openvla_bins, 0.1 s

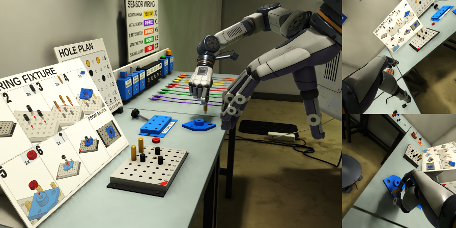R 122 -33 1145, 1 94 33, -32 31 -89, 3, tips 18 33 106, 19 58 108, 6 45 63, -10 42 56, -22 42 51. L 145 14 447, 0 94 33, 91 14 -40, 96, tips 15 12 123, 21 -106 124, 4 -106 125, -13 -107 122, -28 -104 102. Base. Camera 415, -1 -94 -33

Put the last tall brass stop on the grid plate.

119 132 111 126 131 131 0 128 128 128 128 128 128 128 128 128 128 128 128 128 128 128 128 128 128 128 128 128 255 128 128 128 128 128 128 128 128 128 128 128 128 128 128 128 128 128 128
